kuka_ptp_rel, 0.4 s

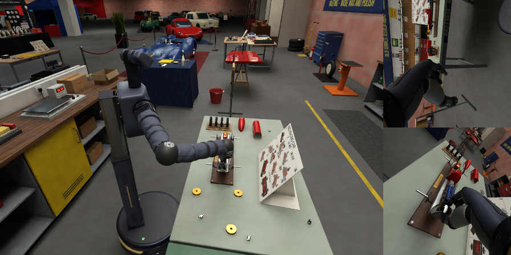R joints 25 87 -40 103 118 -51 -60, 434 -391 121, 2 3 -100, 51 86 4, 7, tips 16 32 124, 16 64 125, 7 45 63, -10 43 56, -22 42 51. L joints -50 17 84 118 104 -92 -112, 146 535 148, 50 30 -81, -50 87 1, 44, tips 15 -6 125, 15 -87 126, 6 -43 74, -10 -40 66, -21 -40 59. Torso joints 759. Base. Camera -27 -1233 892, 28 82 -49, 94 -33 -3

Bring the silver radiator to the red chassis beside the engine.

R: PTP_REL {A1 -0.21, A2 -0.81, A3 -0.20, A4 -0.76, A5 -0.39, A6 0.07, A7 -0.42}
R: GRIP(0.0)
L: PTP_REL {A1 0.01, A2 0.05, A3 -0.07, A4 0.18, A5 -0.09, A6 0.08, A7 0.20}
L: GRIP(43.9)
